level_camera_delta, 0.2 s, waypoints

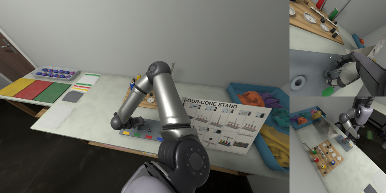R -37 597 278, 7 100 4, 87 -8 49, 35, tips 12 7 104, 20 55 105, 5 53 105, -8 34 55. Base. Head -45 49. Camera 654, 0 75 66, 100 0 0

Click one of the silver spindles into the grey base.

R496498496496500507489t500511500i500498500m500500500r500500500 B500500500 E504499
